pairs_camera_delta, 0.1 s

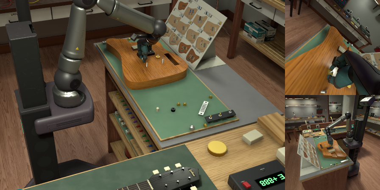R 1 -178 1803, -3 81 58, -41 -54 74, 7, tips 14 31 124, 15 63 125, 6 43 68, -10 41 61, -21 41 55. Base. Camera 1831, 2 -81 -58

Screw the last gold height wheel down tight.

position x=-1 y=+0 z=+0 rotation rx=-0.4 ry=+27.6 rz=+19.0 grip=-7 thumb thumb_x=+3 thumb_y=+6 thumb_z=-1 index index_x=+1 index_y=-4 index_z=-1 middle middle_x=+0 middle_y=+1 middle_z=-3 ring ring_x=-1 ring_y=+0 ring_z=-2 little little_x=+0 little_y=+0 little_z=-1 | base forward=+0 left=+0 turn_left=+0.0
